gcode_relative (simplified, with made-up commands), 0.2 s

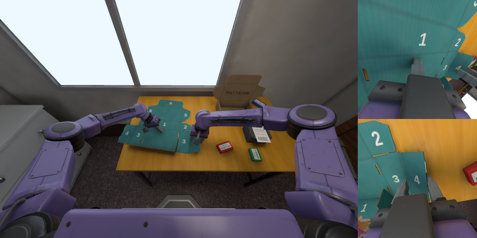R 472 -107 809, 1 6 -100, -16 -99 -6, 51. L 562 122 776, -7 -50 -87, -13 -86 50, 0. Base. Head 0 52. Camera 120 -1 1459, 62 0 -78, 0 -100 0

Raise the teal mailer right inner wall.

T1 G91 G1 X2.5 Y13.1 Z9.7 A0.0 B0.0 C0.0 S49.7
T2 G91 G1 X0.0 Y0.0 Z0.0 A0.0 B0.0 C0.0 S0.4
